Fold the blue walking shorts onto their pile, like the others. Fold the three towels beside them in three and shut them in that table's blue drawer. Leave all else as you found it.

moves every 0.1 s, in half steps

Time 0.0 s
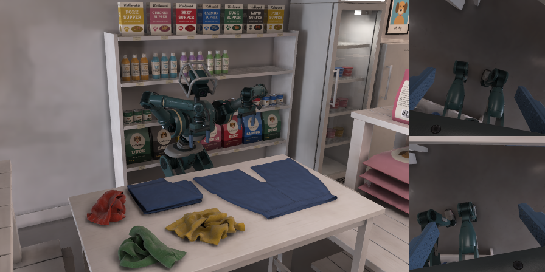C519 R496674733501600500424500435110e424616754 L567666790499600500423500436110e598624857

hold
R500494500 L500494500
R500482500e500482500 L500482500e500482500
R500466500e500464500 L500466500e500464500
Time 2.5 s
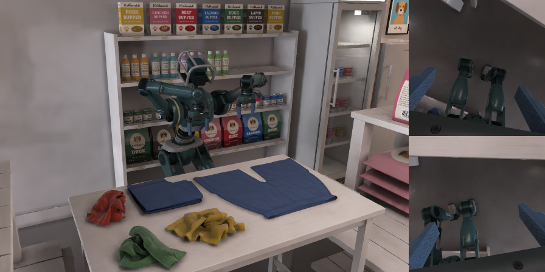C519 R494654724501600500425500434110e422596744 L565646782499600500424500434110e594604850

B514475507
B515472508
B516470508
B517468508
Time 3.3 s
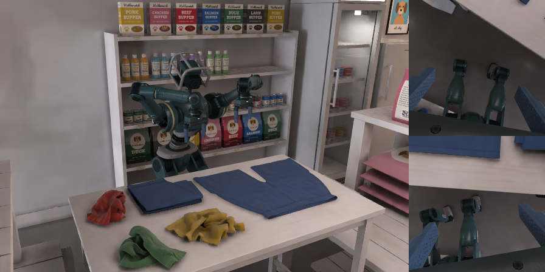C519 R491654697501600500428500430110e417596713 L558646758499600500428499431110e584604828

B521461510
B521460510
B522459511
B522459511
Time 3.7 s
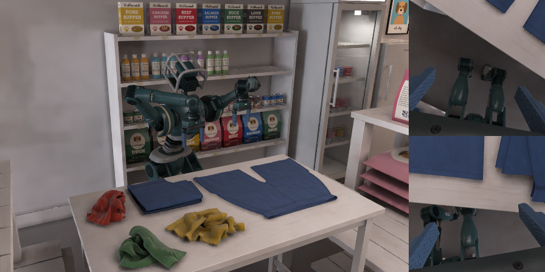C519 R488654679501600500430500428110e415596693 L554646743499600500430499429110e578604813

B522459511
B522460511
B521460511
B521461510
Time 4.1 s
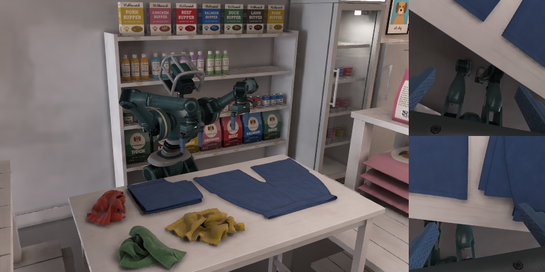C519 R487654661501600500433500426110e413596673 L550646727499600500432499426110e572604798

B521461510
B520463510
B519464510
B518466509
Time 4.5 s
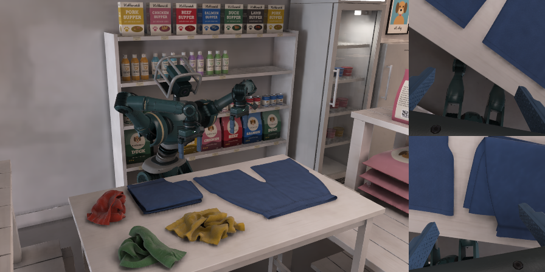C519 R486654645501600500435500424110e412596654 L547646712499600500434500424110e567604784

B518467509
B516469508
B515471507
B514474507
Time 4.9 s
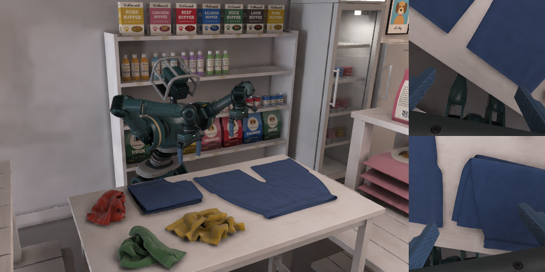C519 R486654631501600500437500423110e411596638 L545646699499600500436500423110e563604771

B513477506
B511480506
B509482505
B508484504
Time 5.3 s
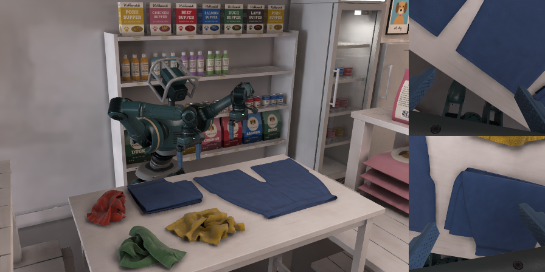C519 R486654621501600500438500422110e411596628 L544646691499600500438500422110e561604763

B507487503
B505491502
B503494502
hold
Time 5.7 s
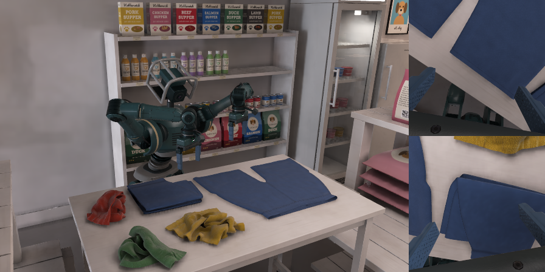C519 R486654617501600500439500421110e411596623 L544646687499600500438500421110e560604759

hold
hold
hold
R500500497
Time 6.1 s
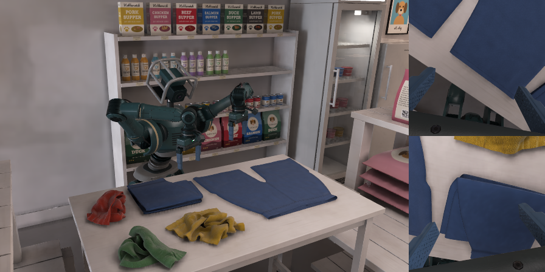C519 R486654617501600500439500421110e411596623 L544646687499600500438499421110e560604759

R497498493500504497500
R496496485499508494500
R493494475501512491500
R490492466501518488500
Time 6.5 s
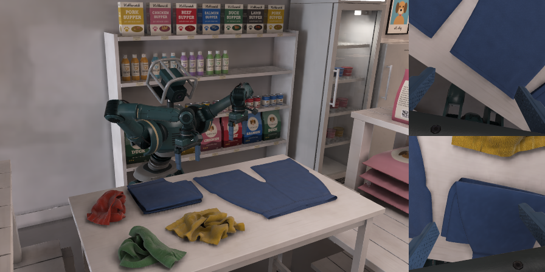C519 R485653614504600500435502424110e408597622 L544646687499600500438499421110e560604759

R487490456502522484500e461516499
R483490448501526481500e453520501
R477492442503530478500e448530497
R474494437505534476500e445540495
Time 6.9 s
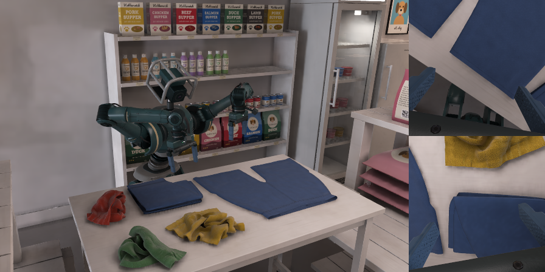C519 R481652604517598499423513438110e399602622 L544646687499600500438499421110e560604759

R471498430507538473500e443550494
R470504429510540473500e443558494
R472512429512540469500e447568492
R476522431515538469500e453578491
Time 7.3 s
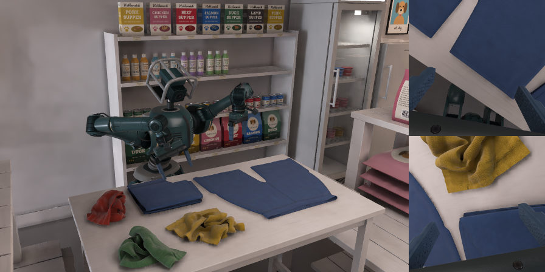C519 R475652589537593498414534463110e387614620 L544646687499600500438499421110e560604759

R482534433518538468500e462586488
R493544438519538470500
R508552444522536469500
R527560455526530470500e500606480
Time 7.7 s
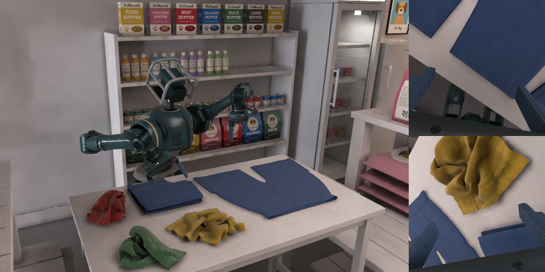C519 R472661576557582498418557493110e381634618 L544646687499600500438499421110e560604759

R548564468528526471500e517606476
R571564480529522474500e533600477
R595560494527516475500e555594475
R620550512526510477500e573584473
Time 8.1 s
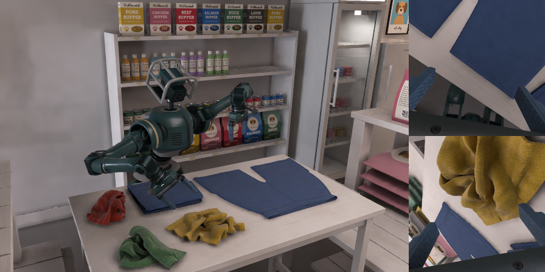C519 R487675571573569503432571518110e388656612 L544646687499600500438500421110e560604759

R637544532525504479500e589576475
R652530549520498482500e602560477
R662518566514494488500e616540479
R663510582506488492500e623520482
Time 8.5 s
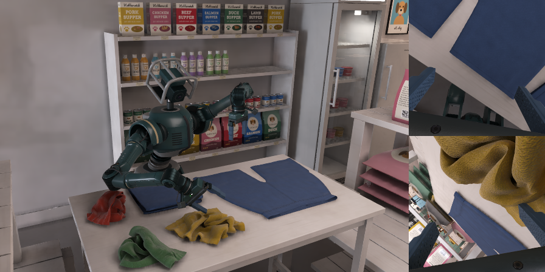C519 R518682580580558514441575529110e409669607 L544646687499600500438500421110e560603759

R653506592495480497500e624502488
R634510591483474503500e618484493
R610516581471470509500e607470498
R584522565462468512500e595458501
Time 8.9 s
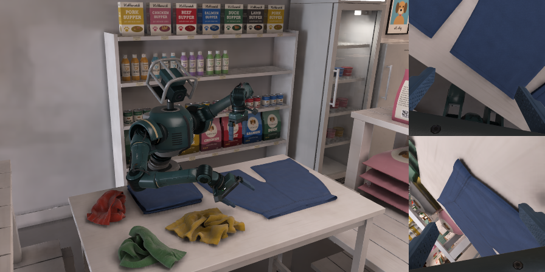C519 R548684598576561522436576510110e435666605 L544646687499600500438500421110e560604759

R561526549455468515500e580454505
R546526533451468517500e570450508
R536524518450468518500e561446511
R528518503450470518500e557444513
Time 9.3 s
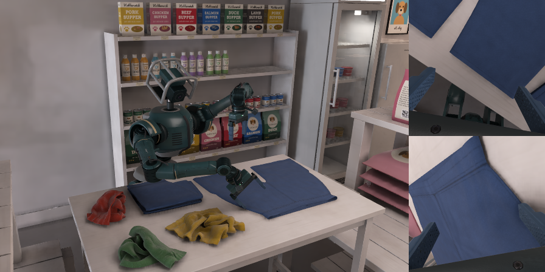C519 R559689606563577515429564470110e450656606 L544646687499600500438500421110e560604759

R520510492451472517500e551444514
R516502484453476518500e543448516
R512494477456480517500e540450519
R510486473458482514500e532452518
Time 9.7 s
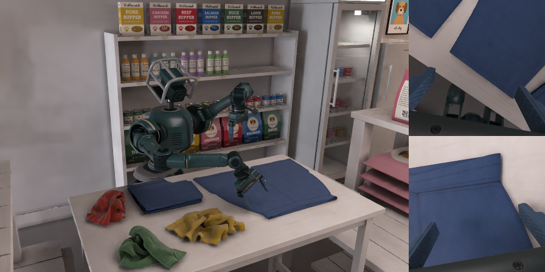C519 R563690603550586497431538439110e460645610 L544646687499600500438500421110e560603759

R507482470461484514500e529454518
R505478469466486513500e522458518
R504478471469490512500e522464518
R501478474473492510500e517472514
